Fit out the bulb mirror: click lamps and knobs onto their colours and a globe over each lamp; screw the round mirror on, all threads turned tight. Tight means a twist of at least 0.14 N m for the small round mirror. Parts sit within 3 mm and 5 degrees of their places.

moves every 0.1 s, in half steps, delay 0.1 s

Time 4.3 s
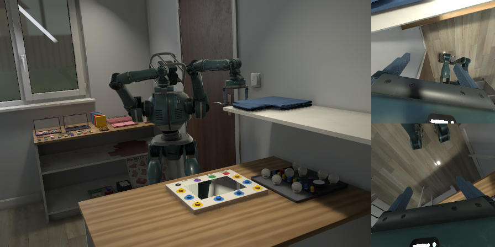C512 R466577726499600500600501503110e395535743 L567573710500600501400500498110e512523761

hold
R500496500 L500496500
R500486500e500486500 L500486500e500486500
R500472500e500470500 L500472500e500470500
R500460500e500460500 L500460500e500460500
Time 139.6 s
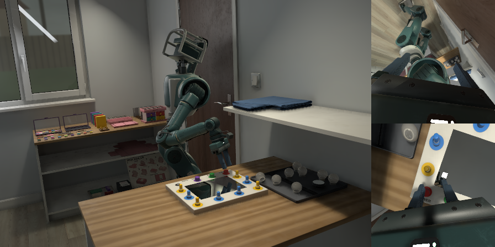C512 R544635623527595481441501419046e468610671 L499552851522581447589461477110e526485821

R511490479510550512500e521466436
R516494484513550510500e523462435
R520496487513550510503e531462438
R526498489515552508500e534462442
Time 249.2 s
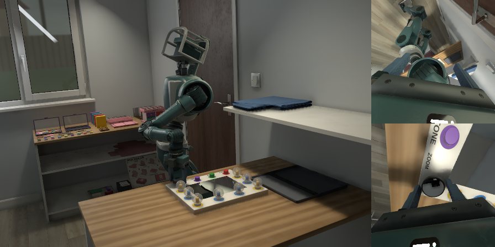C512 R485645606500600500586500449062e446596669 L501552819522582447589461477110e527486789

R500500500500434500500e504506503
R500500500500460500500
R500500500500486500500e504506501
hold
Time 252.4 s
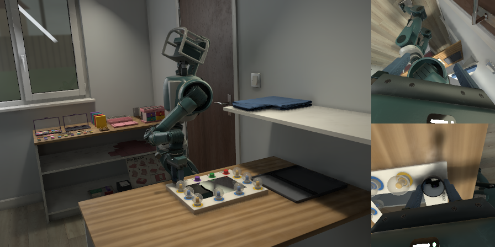C512 R485645606500600500456500590052e452605671 L501552820522582447589461477110e527486789

R500500500500602500500e502500500
R500500500498602500500e498496502
R500500500498594500500e496498501
R500500500500558500500
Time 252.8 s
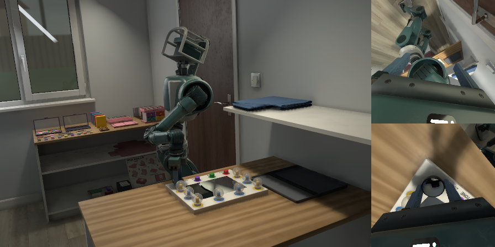C512 R485645606500600500531500595052e452605671 L501552820522582447589461477110e527486789

R500500500500520500500
hold
hold
R500500500500500500510
hold
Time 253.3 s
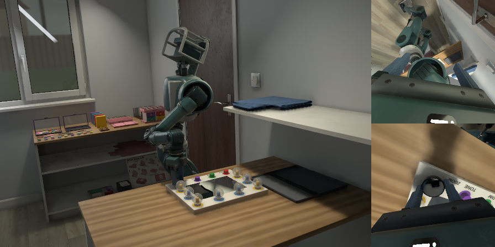C512 R485645606500600500547500588052e452605671 L501552820522582447589461477110e527486789

hold
hold
R500500500500476500500
R500500500500432500500
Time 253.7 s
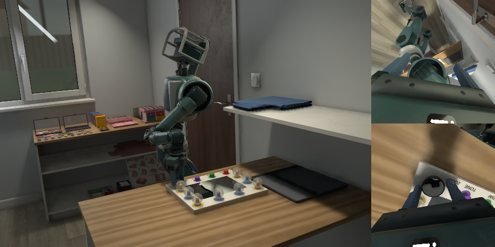C512 R485645606500600500547500588062e452605671 L501552820522582447589461477110e527486789

R500500500500402500500
R500500500500392500500e475462492
R500500500500392500500e486476496
R500500500502392500500e496494499
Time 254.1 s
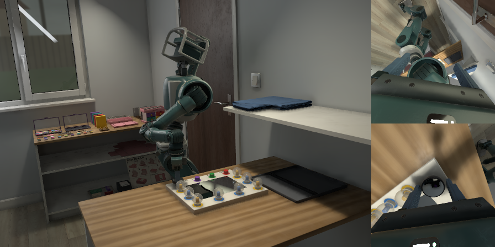C512 R485645606500600500483500599062e447598670 L501552820522582447589461477110e527486789

R500500500502392500500e500502500
R500500500500392500500e500500500
R500498500500392500500e500502502
R500500500500392500500e500500500
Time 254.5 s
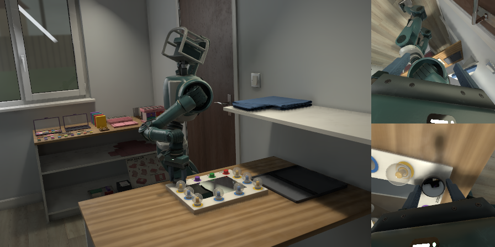C512 R485645606500600500416500554062e446597669 L501552819522581447589461477110e527486789

R500500500500392500500e498496500
R500500500502392500500e500500500
R500500502502390500500e504506501
R500500500500390500500e498498500
